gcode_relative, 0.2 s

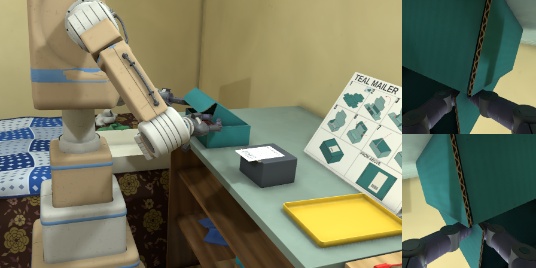R 424 -96 910, 85 52 -8, -49 84 23, 0, tips 0 -5 144, 0 9 147. L 421 101 909, 86 -50 -8, 47 85 -23, 0, tips 0 6 144, 0 -8 147. Base. Camera -77 -1314 1336, 33 88 -34, 94 -33 5

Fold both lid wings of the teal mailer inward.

T1 G91 G1 X0.0 Y0.0 Z0.0 A0.0 B-0.3 C0.0 S0.0
T1 M100 (thumb) 0.0 -8.3 3.9
T1 M100 (index) 0.0 19.9 12.2
T2 G91 G1 X-0.4 Y0.0 Z0.3 A0.0 B0.0 C0.0 S0.3
